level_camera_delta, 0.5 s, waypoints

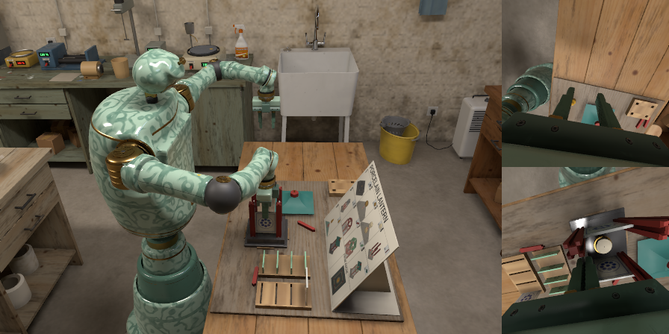R 13 879 1101, -1 100 -1, 9 1 100, 3. L 35 772 1560, 0 100 0, 100 0 -9, 40. Base. Camera 1839, -2 53 85, 100 4 0

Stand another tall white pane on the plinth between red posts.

R500516500500500500497 L500500500
